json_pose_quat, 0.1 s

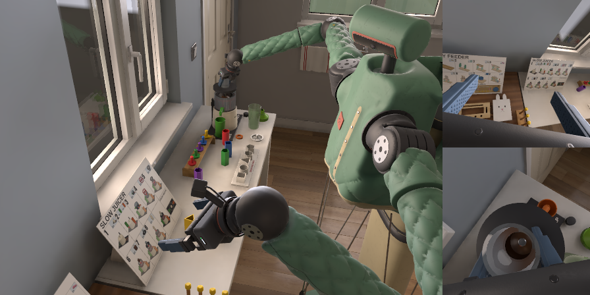R 501 -961 277, 26 -42 -87, -86 -52 0, 47. L 661 546 656, 66 -49 -57, -54 -84 10, 110. Base. Camera 615 1144 1230, -4 -83 -55, -100 4 1
{"right": {"position": [0.501, -0.961, 0.277], "rotation": [0.124, 0.841, -0.476, 0.224], "gripper": 0.047}, "left": {"position": [0.661, 0.546, 0.656], "rotation": [0.173, 0.855, -0.229, 0.433], "gripper": 0.110}, "base": [0.000, 0.000, 0.000]}

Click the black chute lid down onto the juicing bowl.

{"right": {"position": [0.499, -0.965, 0.263], "rotation": [0.128, 0.838, -0.480, 0.226], "gripper": 0.037}, "left": {"rotation": [0.173, 0.854, -0.229, 0.433]}, "base": [0.000, 0.000, -0.001]}
